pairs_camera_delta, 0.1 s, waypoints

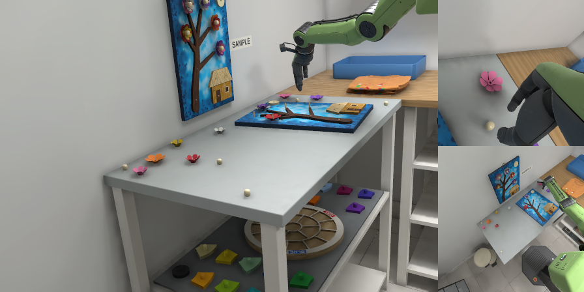R 301 -225 1573, 9 94 32, 3 -32 95, 15, tips 15 25 124, 15 68 125, 7 43 74, -10 40 66. Base. Camera 379, -10 -94 -32

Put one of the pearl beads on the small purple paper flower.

position x=+0 y=+9 z=+3 rotation rx=+0.0 ry=-0.6 rz=-0.3 grip=-1 thumb thumb_x=+0 thumb_y=+1 thumb_z=+0 index index_x=+0 index_y=+0 index_z=+0 middle middle_x=+0 middle_y=+0 middle_z=+0 ring ring_x=+0 ring_y=+0 ring_z=+0 | base forward=+0 left=+0 turn_left=+0.0
